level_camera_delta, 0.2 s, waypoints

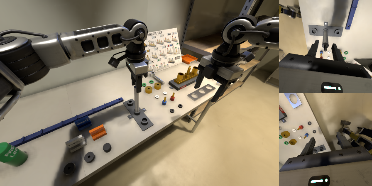R 252 278 317, 0 100 0, 39 0 -92, 72. L -13 295 373, 0 100 0, -38 0 93, 44. Base. Head 0 42. Camera 485, 0 67 74, 100 0 0

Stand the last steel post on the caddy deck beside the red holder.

R500500500 L500529500500500500500 B500500500
